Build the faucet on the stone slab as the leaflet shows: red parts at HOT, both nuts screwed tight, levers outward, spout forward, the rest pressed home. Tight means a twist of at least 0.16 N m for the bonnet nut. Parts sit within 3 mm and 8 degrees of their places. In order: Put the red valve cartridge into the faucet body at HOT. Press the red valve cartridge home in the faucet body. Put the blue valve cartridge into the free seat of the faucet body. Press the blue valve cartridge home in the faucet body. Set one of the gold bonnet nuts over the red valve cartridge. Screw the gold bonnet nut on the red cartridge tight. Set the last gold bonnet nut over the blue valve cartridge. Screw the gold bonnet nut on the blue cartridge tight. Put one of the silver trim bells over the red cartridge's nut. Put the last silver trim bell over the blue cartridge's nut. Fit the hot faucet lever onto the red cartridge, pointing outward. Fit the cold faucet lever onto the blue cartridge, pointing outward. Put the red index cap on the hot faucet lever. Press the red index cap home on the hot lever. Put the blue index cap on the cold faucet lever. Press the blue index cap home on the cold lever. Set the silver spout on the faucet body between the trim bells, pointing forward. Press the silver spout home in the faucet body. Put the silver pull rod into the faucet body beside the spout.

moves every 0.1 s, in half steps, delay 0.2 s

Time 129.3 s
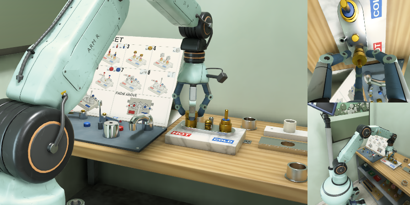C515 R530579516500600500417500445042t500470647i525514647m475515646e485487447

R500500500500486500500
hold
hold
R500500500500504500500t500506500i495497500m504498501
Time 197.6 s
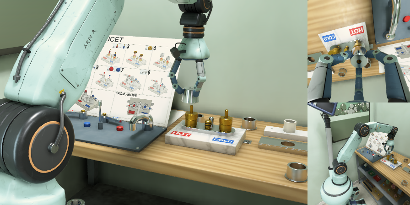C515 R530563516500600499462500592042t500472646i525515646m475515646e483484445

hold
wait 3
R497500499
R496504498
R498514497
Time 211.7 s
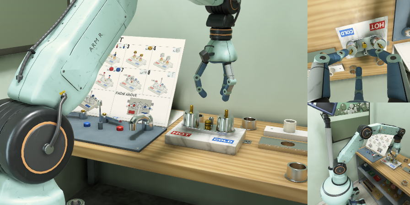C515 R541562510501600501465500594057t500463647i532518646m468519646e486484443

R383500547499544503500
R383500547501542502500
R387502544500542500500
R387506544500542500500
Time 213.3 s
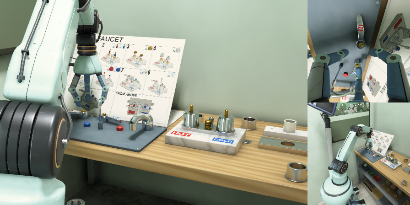C515 R446581549501600500576500566057t500463647i532518646m468519646e452496466

hold
hold
hold
hold
hold
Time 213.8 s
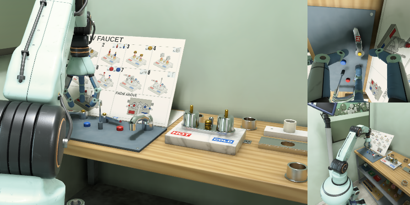C515 R443581550500600501578499562057t500463647i532518646m468519646e451496466

R502502503498498501500t500505500i496498500m504498500
R506506506498496501500
R505512504t500505500m504498500
R503518501500498500500t500505500i496498500m504498500
R499522498t500505500i496498500m504497500
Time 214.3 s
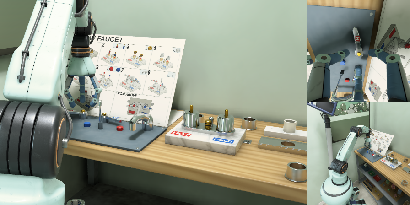C515 R444582551500600500577500564050t500467647i529517646m471517646e451497467

R500522500
R500522500
R500522500t500507498i491495497m509495497
R500520500t500503499i497498499m503498499
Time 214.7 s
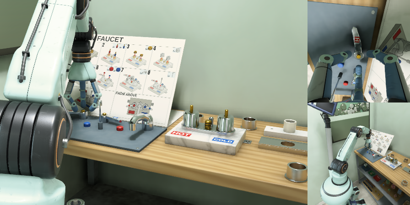C515 R444587551500600500577500564041t500473646i525515646m475514646e452499468

R500516500t500499501i500500501m500500501
R500510500t500496501m496502502
hold
hold
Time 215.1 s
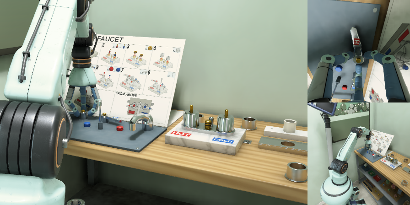C515 R444591551500600500577500564034t500475646i522513646m478512646e452500469

hold
Rt500505500i495497500m504498500
hold
Rm505497500
Rt500505500i495497500m505497500
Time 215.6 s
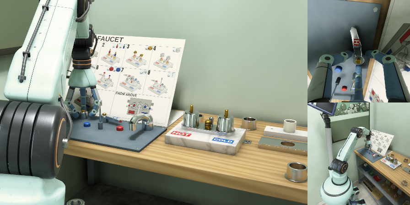C515 R444591551500600500577500564035t500475646i522513647m478513647e452500469

Rt500505500i495497500m505497500
Ri495497500m505497500
Rt500501499i499499499m501499499
Rt500514493i482489489m518490490
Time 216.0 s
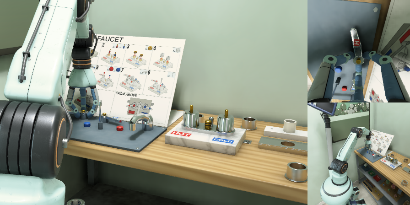C515 R444591551500600500577500564024t500479647i517510647m482510647e452500469

Rt500527484i467481474m532481475
Rt500536475i459476460m541477461
R500496500t500533478i461478465m537479466
R500486500t500527484i467481474m532482475
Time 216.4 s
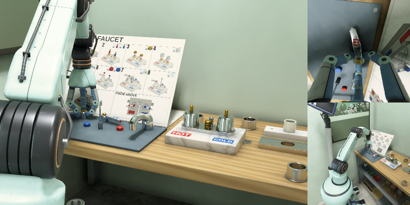C515 R444591551500600500577500564020t500481646i516509646m485509646e452500469

R500470500t500525486i469482477m529483478
R500444500
R506422499
R523410491m529482478
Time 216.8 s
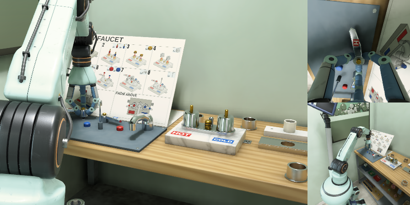C515 R444587551500600500577500564020t500481645i516509646m485509646e452498467

R545410482t500528484i466480472m533480474
R576418471t500531480i463478467m536479469
R600432461t500534477i460476462m539477464
R613456456498498501500
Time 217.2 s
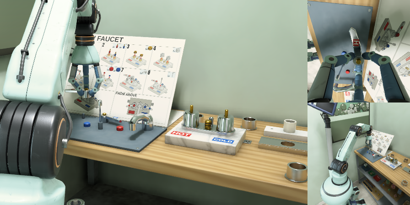C515 R451568548500600500577500564020t500481646i515509646m485509645e456490461

R615482455
R613498456500498500500m538477464
R615500455
R613504456500500500500
